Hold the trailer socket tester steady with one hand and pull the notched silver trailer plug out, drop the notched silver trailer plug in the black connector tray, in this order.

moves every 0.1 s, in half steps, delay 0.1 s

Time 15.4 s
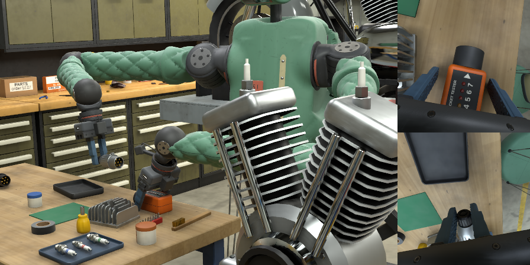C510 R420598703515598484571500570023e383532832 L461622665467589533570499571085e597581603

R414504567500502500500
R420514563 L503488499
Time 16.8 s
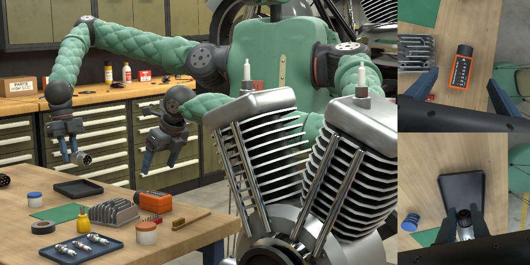C510 R395601721515598485573500569023e395499847 L468594658467589533570499571085e603566598

hold
hold
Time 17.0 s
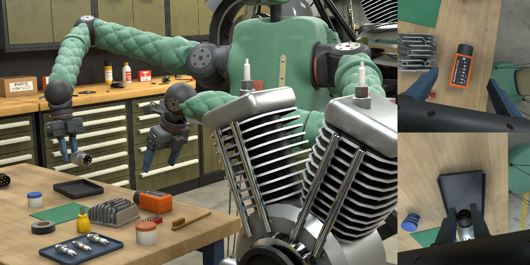C510 R395601721515598485573500569023e395499847 L469593658467589533570499571085e604565597

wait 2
R503504499
R503516499
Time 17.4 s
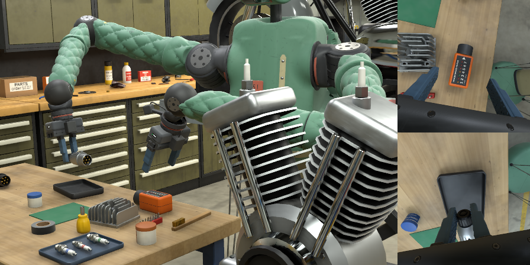C510 R395601721515598485573500569023e395499847 L469593657467589533570499571085e604565597

R500536500498498499500 L502498501
R500550500
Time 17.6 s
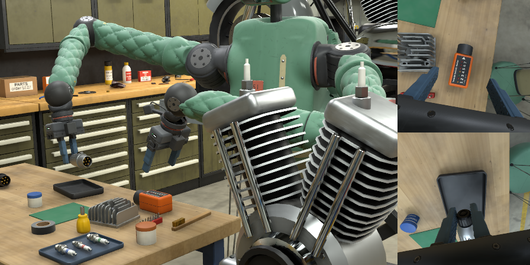C510 R395603721515598485573500569023e395501847 L469593657467589533570499571085e604565597

R500560500498496499500
R500560500
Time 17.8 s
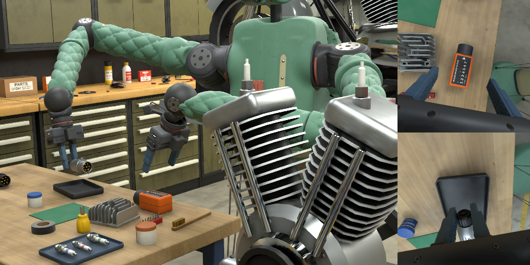C510 R395608721515598484572500569023e394503845 L469593657467589533570499571085e604565597

R500548500
R504534500
